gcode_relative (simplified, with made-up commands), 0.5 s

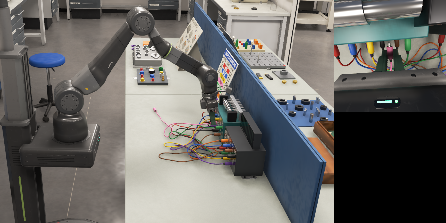R 686 85 949, 18 1 -98, 7 -100 0, 13. Base. Camera 420 -1662 1786, 3 91 -41, 100 -2 3

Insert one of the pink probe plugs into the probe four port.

G91 G1 X0.6 Y1.1 Z-0.8 A-0.2 B0.7 C0.0 S0.4
